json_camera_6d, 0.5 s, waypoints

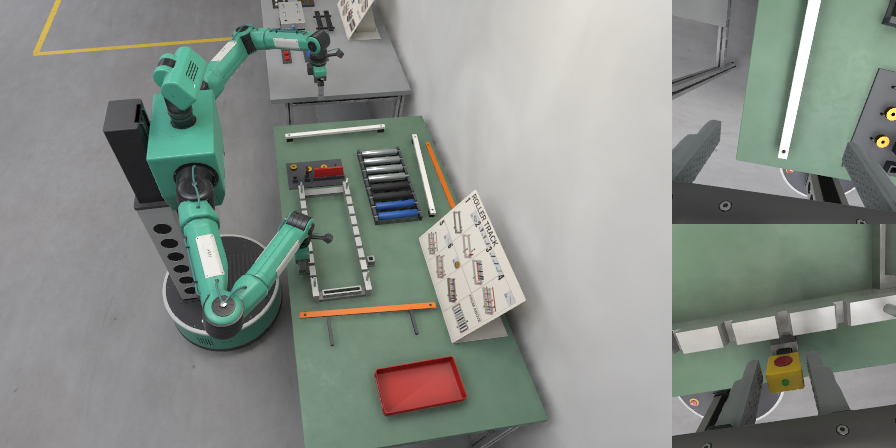R -118 128 1509, -3 61 79, 15 79 -60, 40. L -73 -563 1815, -3 60 80, 18 79 -59, 110. Base. Camera 1350, 3 -61 -80
{"right": {"position": [-0.118, 0.128, 1.509], "rotation": [0.988, -0.103, 0.118, 0.154, 0.787, -0.597], "gripper": 0.040}, "left": {"position": [-0.073, -0.563, 1.815], "rotation": [0.983, -0.127, 0.132, 0.181, 0.788, -0.589], "gripper": 0.110}, "base": [0.000, 0.000, 0.000]}

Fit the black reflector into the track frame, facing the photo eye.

{"right": {"position": [-0.117, 0.103, 1.482], "rotation": [0.988, -0.103, 0.118, 0.154, 0.788, -0.596], "gripper": 0.040}, "left": {"position": [-0.072, -0.563, 1.815], "rotation": [0.983, -0.127, 0.132, 0.181, 0.787, -0.590], "gripper": 0.110}, "base": [0.000, 0.000, 0.000]}
